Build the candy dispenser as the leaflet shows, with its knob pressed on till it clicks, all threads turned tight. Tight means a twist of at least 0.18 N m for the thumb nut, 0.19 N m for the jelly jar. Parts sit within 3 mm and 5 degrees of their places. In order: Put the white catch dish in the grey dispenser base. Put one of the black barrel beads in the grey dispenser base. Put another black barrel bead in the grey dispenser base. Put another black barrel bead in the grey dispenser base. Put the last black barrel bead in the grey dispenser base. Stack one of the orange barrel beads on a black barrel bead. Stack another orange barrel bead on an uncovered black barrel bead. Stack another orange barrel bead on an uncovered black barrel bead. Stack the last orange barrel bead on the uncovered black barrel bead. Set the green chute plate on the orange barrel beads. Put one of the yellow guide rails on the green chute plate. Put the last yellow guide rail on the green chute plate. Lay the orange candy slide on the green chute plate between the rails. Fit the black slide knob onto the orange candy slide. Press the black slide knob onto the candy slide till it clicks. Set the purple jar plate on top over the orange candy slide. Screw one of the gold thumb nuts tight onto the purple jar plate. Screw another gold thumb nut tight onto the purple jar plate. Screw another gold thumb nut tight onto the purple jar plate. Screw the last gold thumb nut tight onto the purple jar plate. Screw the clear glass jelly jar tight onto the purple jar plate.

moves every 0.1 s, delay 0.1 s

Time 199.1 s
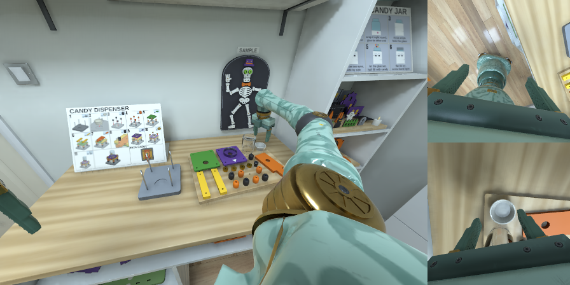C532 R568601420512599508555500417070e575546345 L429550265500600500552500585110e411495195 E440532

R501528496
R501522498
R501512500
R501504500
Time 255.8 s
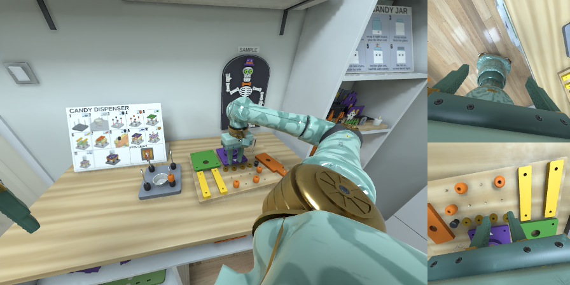C532 R527595367499600501404499471033e591552330 L429549265500600500552500585110e411495195 E440532

R552512512500515499500e522512470
R547510510501513500500e517511474
R539508508501511500500e513508479
R525505505500507500500e508504488
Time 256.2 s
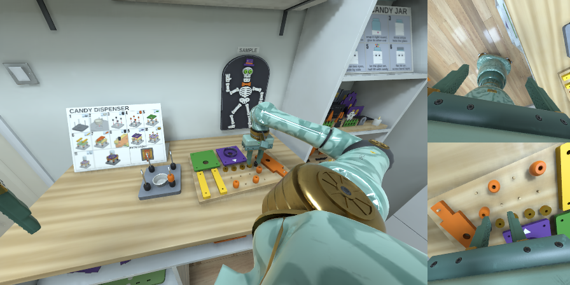C532 R548600371499600501401499490033e598556319 L429549265500600500552500585110e411495195 E440532

Re502502496
R502500500
hold
R500499500
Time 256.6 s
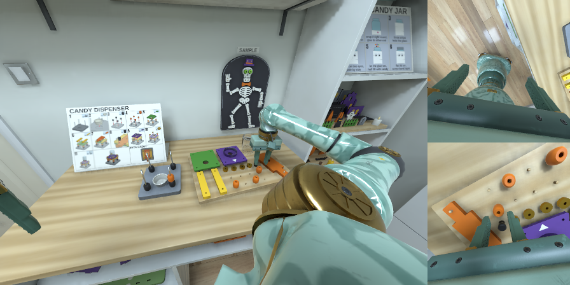C532 R553601372499600500400499494033e599557317 L429550265500600500552500585110e411495195 E440532

R500506500500500499500
R500518500
R500524499500500499500
R501522499e499514496
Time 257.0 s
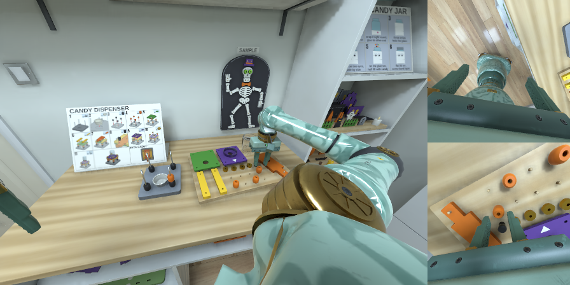C532 R553606372501600500400501494033e599559317 L429549265500600500552500585110e411495195 E440532

R501515500
R500507500
hold
hold
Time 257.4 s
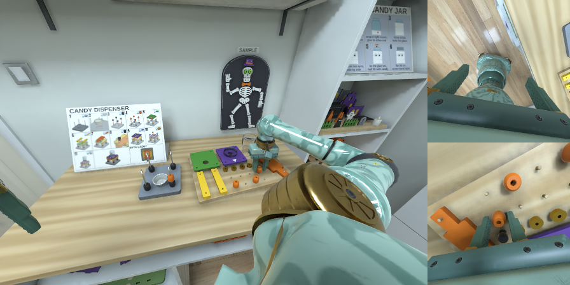C532 R552611372501600500400501494033e598562317 L429549265500600500552500585110e411495195 E440532

R501500500500500500484
R501500500
hold
hold
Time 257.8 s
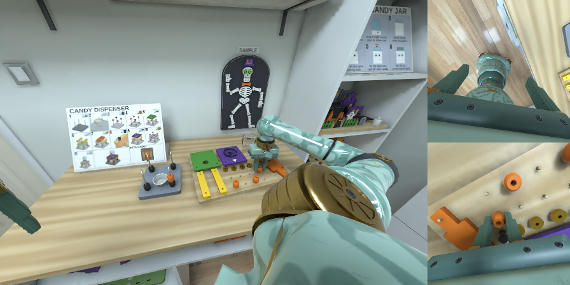C532 R553611372501600500400501494025e598562317 L429549265500600500552500585110e411495195 E440532

R500497499
R499484499
R496470500
R483463500500499500500e495480516
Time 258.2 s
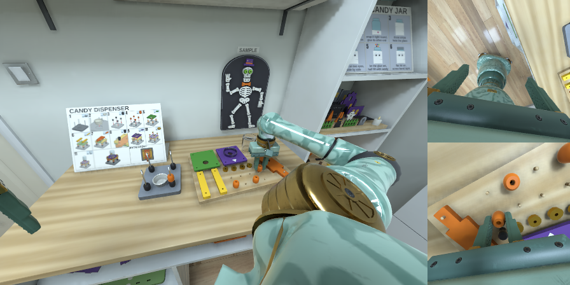C532 R552605372501600500400501494025e599558318 L429549265500600500552500585110e411495195 E440532

R468465500
R455475501500498500500
R448485501
R445489501500498500500e471489535
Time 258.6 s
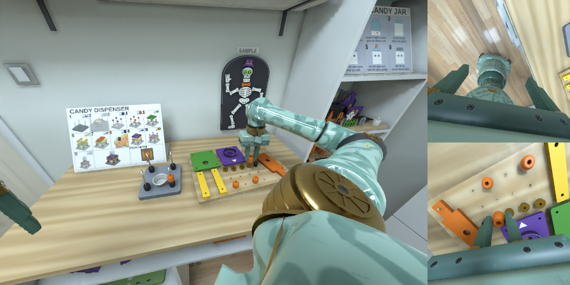C532 R535595373501600501400501492025e592550329 L429550265500600500552500585110e411496195 E440532

R445490501500498500500
R445490502500498501500
R445491501500498501500
R445490501500498501500
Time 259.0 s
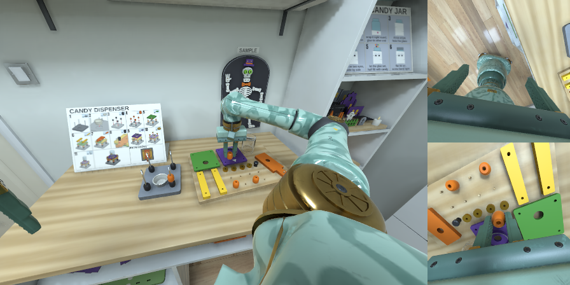C532 R512591374501600501401501489025e576545344 L429550265500600500552500585110e411495195 E440532

R446490501500498500500
R446490501500498500500
R445490501500498501500
R444490502501498501500
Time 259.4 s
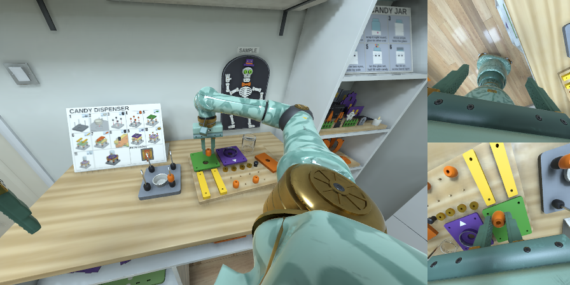C532 R489587375501600500401501486025e557541353 L429550265500600500552500585110e411495195 E440532

R445490502501498501500e451487511
R445490502501498501500
R448490502501498501500
R456492501500498501500
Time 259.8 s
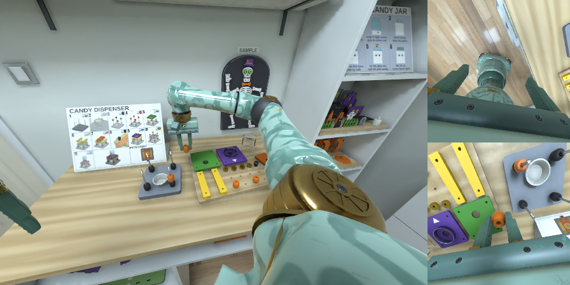C532 R467583376501600500401501484025e535536357 L429550265500600500552500585110e412495195 E440532

R467494501
R482496501
hold
hold
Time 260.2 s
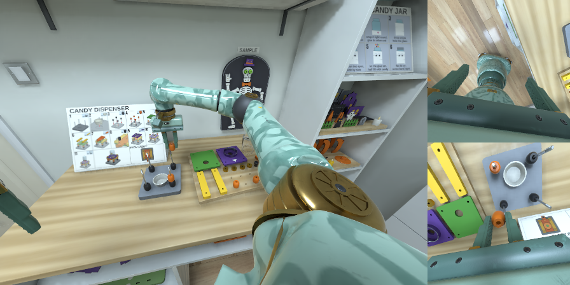C532 R458581376500600500402500483025e526535356 L429550265500600500552500585110e412495195 E440532

R501499500
R499500501
R493502506
R489504510501499499500
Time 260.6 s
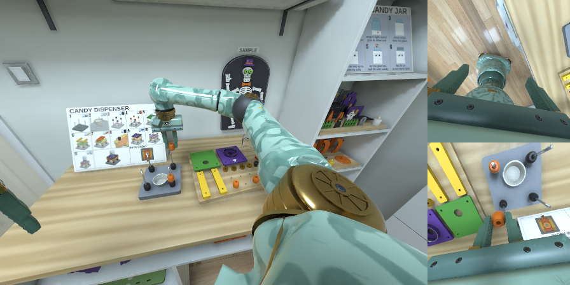C532 R456581377500600500402500483025e525535356 L429550265500600500552500585110e411495195 E440532

R491507508
R496510503
R500510500
R501511500
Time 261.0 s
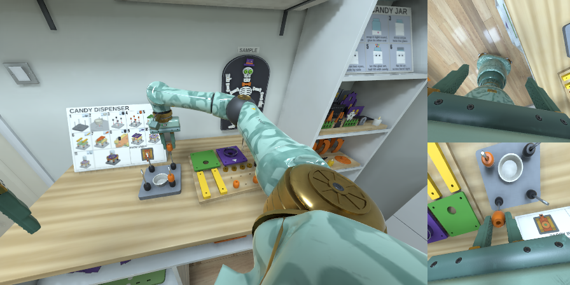C532 R454585379501600501402501482025e521536356 L429550265500600500552500585110e411495195 E440532

R501519500500500501490
R501527500
R501531500
R501530500
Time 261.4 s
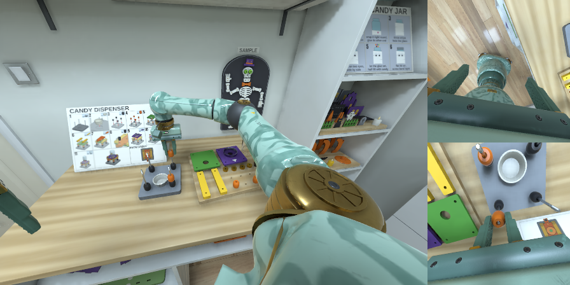C532 R454595380500600501402501482024e522541356 L429550265500600500552500585110e411495195 E440532

R501525500
R501517500500501500500
R501508500
hold
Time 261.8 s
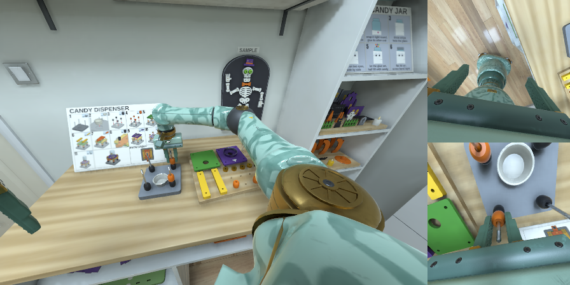C532 R454603380501600501402501483024e522544357 L429550265500600500552500585110e411495195 E440532

hold
R500500500500500500510
R500500500500500500509
hold
hold
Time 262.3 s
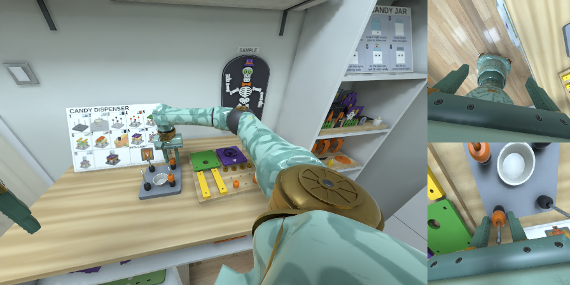C532 R454603380501600501402501483033e522545356 L429550265500600500552500585110e411495195 E440532

R501497499
R501485499
R501470500e500484500
R501456499
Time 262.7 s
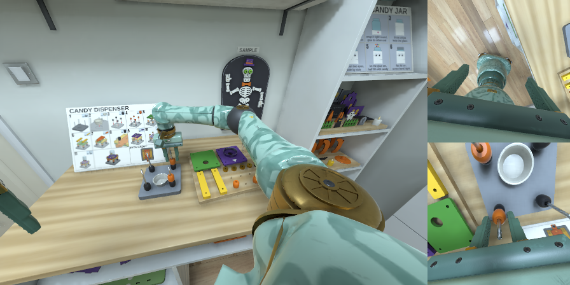C532 R454598380501600501402501483033e523542356 L429550265500600500552500585110e411495195 E440532

R506451498500501500500
R522463494500506499500
R538480491500511499500
R549497489499514500500
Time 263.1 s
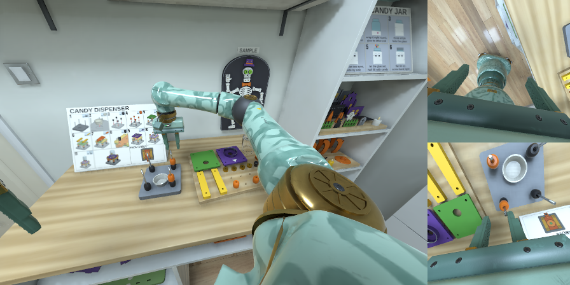C532 R465582377500600502400501493033e531536357 L429550265500600500552500585110e411496195 E440532

R552507488499514500500
R553512488499514499500
R552513487499515499500
R553513487499515499500
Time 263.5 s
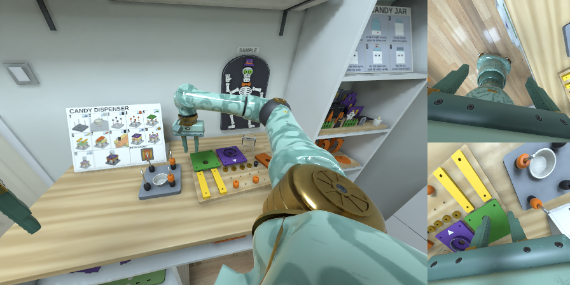C532 R483586373500600501401500511033e553539354 L429550265500600500552500585110e411495195 E440532

R553513487499515499500
R554513487499515499500
R553513487500515500500
R553513488500515500500e547513472
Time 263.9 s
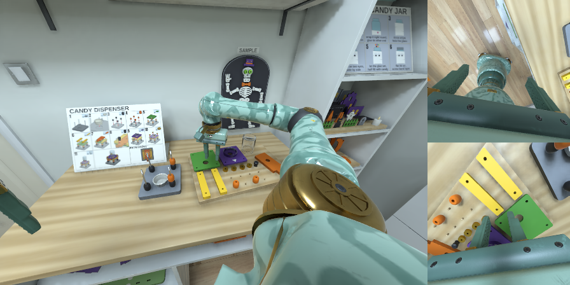C532 R505592367500600501405500531033e573544346 L429550265500600500552500585110e411495195 E440532

R553513487499515499500e546515468
R552512487499515499500e542515464
R552512488500515500500e539513460
R552513488500514500500e536512457
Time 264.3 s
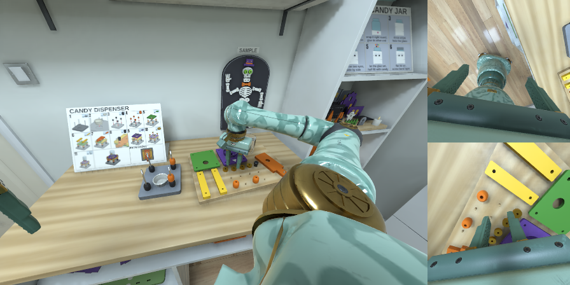C532 R526597362500600501414500551033e591550331 L429550265500600500552500585110e411495195 E440532

R550512488499514499500e530511458
R542510490499512499500
R532507493500509500500
R518504496500505500500
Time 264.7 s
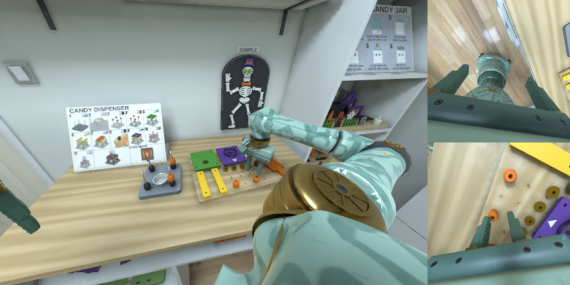C532 R544601357500600500424500565033e601554315 L429549265500600500552500585110e412495195 E440532

hold
hold
hold
hold
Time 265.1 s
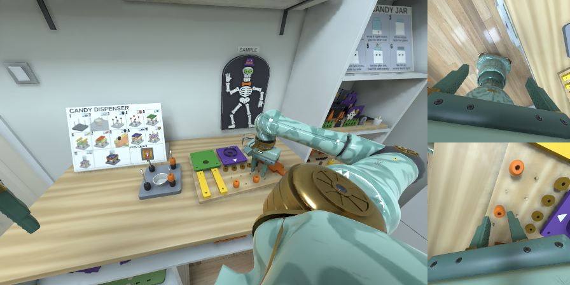C532 R545601357500600500425500566033e602554313 L429549265500600500552500585110e412495195 E440532

R500510500501500500500
R500521501e500513497
R500524501501500500500e499516497
R500518500e499512497 Le500499500
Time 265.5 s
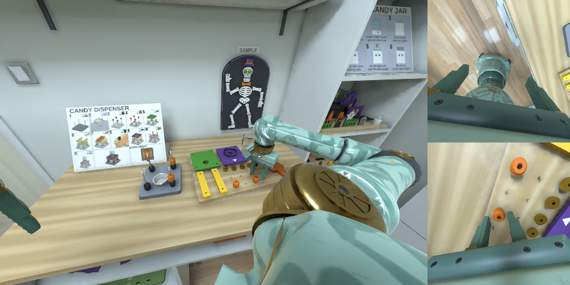C532 R545609357500600500425500566033e601558312 L429549265500600500552500585110e411495195 E440532

R500510500
hold
R501500499
R501499499500500500484
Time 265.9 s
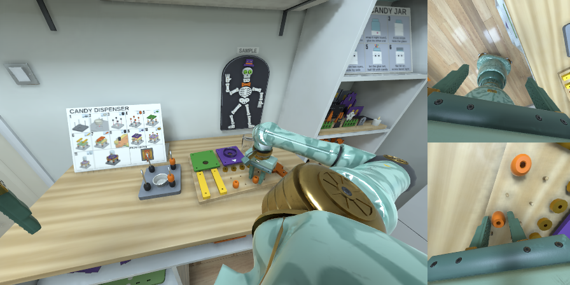C532 R545612357500600501425499566033e601560312 L429550265500600500552500585110e411496195 E440532

hold
R500500500
hold
R500497500
R499483500
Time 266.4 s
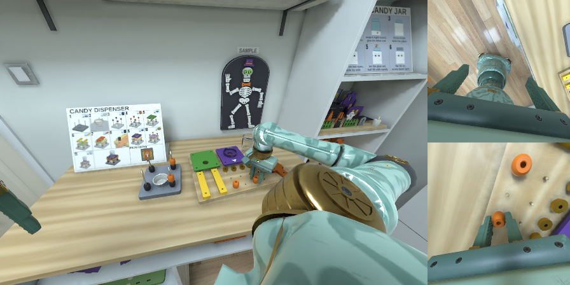C532 R545611357500600501425500566025e601560312 L429550265500600500552500585110e411495195 E440532

R495469500e499483508
R481463501e492479521
R465466503500499500500e483479534
R451477504499498499500e474482544
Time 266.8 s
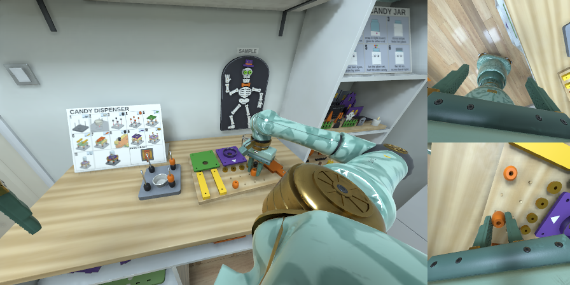C532 R538598358500600501425499566025e598552320 L429550265500600500552500585110e411496195 E440532

R444486505499498500500
R443491505500498500500
R443492505
R442492505500498501500
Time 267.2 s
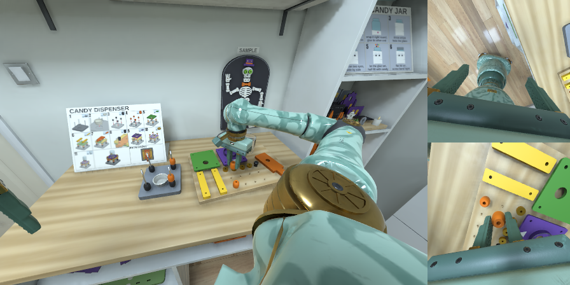C532 R514593361501600501423500564025e582545339 L429550265500600500552500585110e411495195 E440532

R441492505500498501500
R441491505500498500500
R442491506500498500500
R442492506e445491520
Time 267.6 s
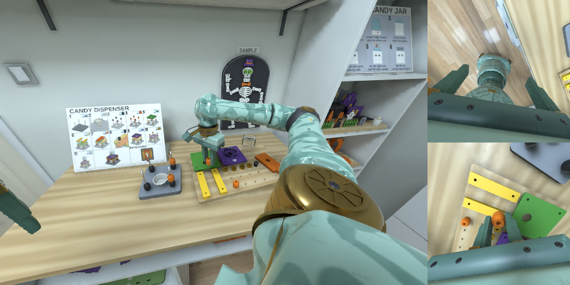C532 R490589363501600500421501561025e560542352 L429550265500600500552500585110e411495195 E440532

R442492506501499501500e447489514
R442491506501498501500
R442491506501498501500
R442492507501498501500
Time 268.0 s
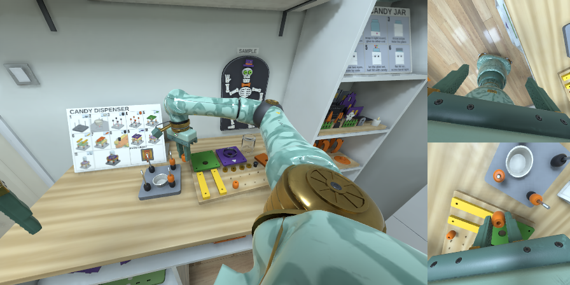C532 R466587366501600500420501559025e536539357 L429550266500600500552500585110e411496195 E440532

R442491507501498501500
R443491506
R444491506501499501500
R452493506501498501500
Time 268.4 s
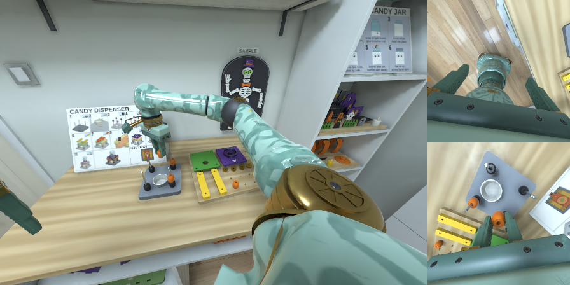C532 R442583369501600499418501558025e512537354 L429550265500600500552500585110e411496195 E440532

R463494505
R481496504
hold
R501499502
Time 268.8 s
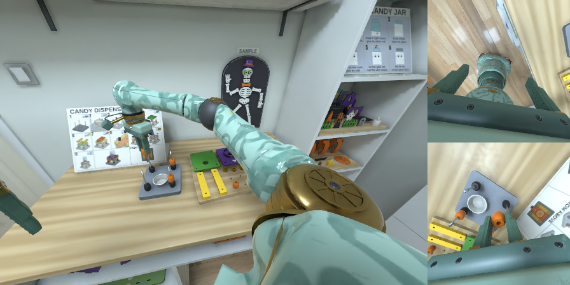C532 R432582370500600500418500557025e501536350 L429550266500600500552500585110e411496195 E440532

hold
hold
hold
R497501511501500500500
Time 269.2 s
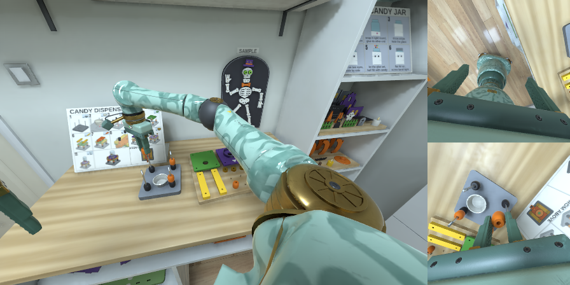C532 R432582370500600500418500557025e501536350 L429550265500600500552500585110e411496195 E440532

R493503519
R494507515501500501500
R497509506
R500510501
